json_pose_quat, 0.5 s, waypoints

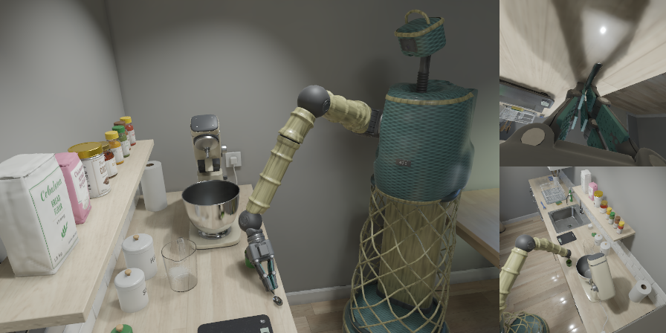R 895 -201 31, 36 61 -70, -86 50 0, 6. Camera 1692 383 865, -72 -58 -37, -61 79 -5
{"arm": {"position": [0.895, -0.201, 0.031], "rotation": [0.334, -0.460, 0.800, 0.192], "gripper": 0.006}}

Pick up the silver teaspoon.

{"arm": {"position": [0.857, -0.251, 0.123], "rotation": [0.176, -0.453, 0.869, 0.096], "gripper": 0.000}}
